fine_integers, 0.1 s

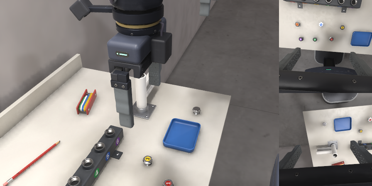R 390 -215 342, 0 0 -100, 0 100 0, 110. L 434 103 275, 0 0 -100, 0 -100 0, 110. Camera 284 437 540, 34 -74 -58, -92 -39 -4
39043,-21468,34187,7,-31406,-10,11000,43350,10323,27471,-31412,-4,17,11000

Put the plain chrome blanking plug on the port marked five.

39060,-21482,34222,7,-31406,-10,9900,43371,10310,27510,-31412,-4,17,11000
